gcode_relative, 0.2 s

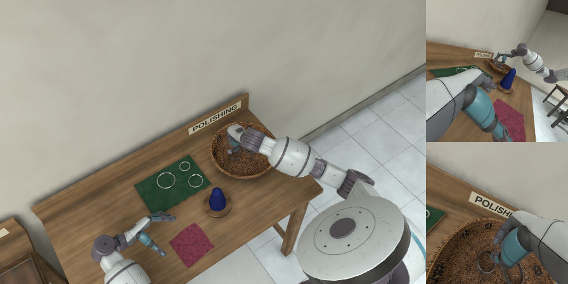R 800 -281 61, 10 0 -99, 94 -34 10, 17, tips 21 39 153, 30 76 154, 6 77 154. L 632 212 81, -61 -58 -53, -64 76 -9, 119, tips 21 14 152, 30 -130 154, 6 -130 154. Base. Camera -5 421 1619, 46 -34 -82, -63 -78 -4

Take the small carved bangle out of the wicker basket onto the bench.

T1 G91 G1 X6.4 Y3.4 Z-19.1 A-0.4 B2.6 C-0.4 S17.4
